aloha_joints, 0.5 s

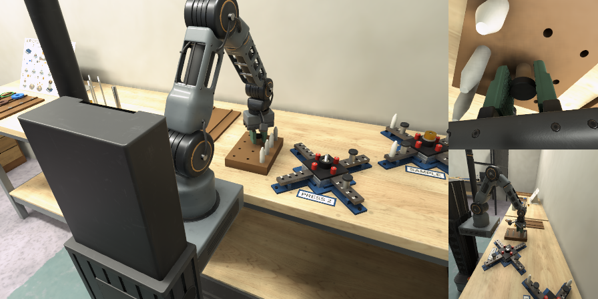R joints 8 21 122 0 37 132, 432 -52 920, -1 0 -100, -65 76 1, 27. Torso joints 515. Base. Camera -430 -374 1465, 74 40 -54, 45 -89 -5
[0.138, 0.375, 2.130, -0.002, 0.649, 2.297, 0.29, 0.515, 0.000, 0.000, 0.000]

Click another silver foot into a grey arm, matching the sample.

[0.162, 0.228, 2.113, -0.001, 0.813, 2.272, 0.20, 0.515, 0.000, 0.000, 0.000]
